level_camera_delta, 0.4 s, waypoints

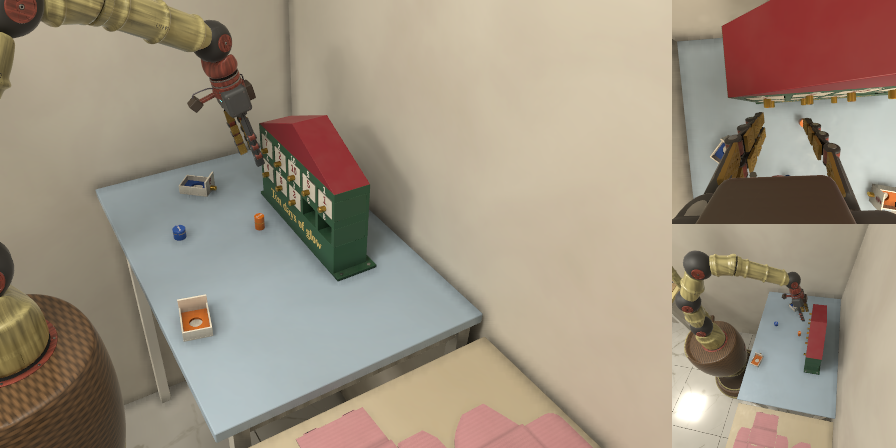R -185 700 1254, 22 97 12, 48 0 -88, 62. Base. Camera 881, 1 59 81, 100 -1 0

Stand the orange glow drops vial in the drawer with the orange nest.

R501555456494528515474 B500500500
